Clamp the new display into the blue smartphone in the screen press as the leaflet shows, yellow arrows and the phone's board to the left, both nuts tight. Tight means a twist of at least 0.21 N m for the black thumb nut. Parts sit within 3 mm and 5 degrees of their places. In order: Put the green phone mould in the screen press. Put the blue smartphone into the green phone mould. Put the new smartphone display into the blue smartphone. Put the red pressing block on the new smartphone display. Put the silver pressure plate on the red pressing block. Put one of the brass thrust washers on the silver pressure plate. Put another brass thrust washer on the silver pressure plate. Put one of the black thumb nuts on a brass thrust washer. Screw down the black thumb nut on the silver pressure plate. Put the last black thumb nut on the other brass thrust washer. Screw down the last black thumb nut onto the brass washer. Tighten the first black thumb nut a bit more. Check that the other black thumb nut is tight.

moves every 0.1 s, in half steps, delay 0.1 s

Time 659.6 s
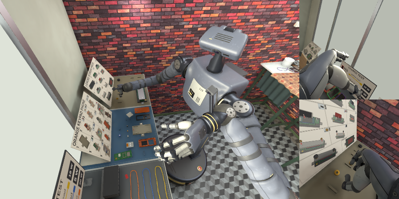C545 R433721485475597505463485592019t517523606i517570608m506544574r490540566l478539559e525689499 L507598309408538511525535590096t515512623i521394624m504394625r487393622l472396602e599631271

R473536505493500472500
R473538505493500472500
R479540501493500477500
R487540500496500485500
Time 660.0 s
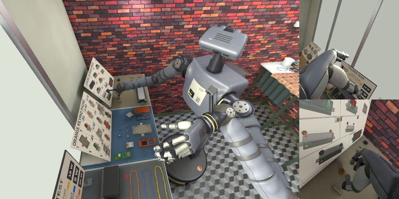C545 R428731485497600500461498592019t517523606i517571608m506544574r490540566l478539559e514687493 L507598309408538511525535590096t515512623i521394624m504394625r487393622l472396602e599632271

R493540501
R499536502
R502526501500500500500
R500514500
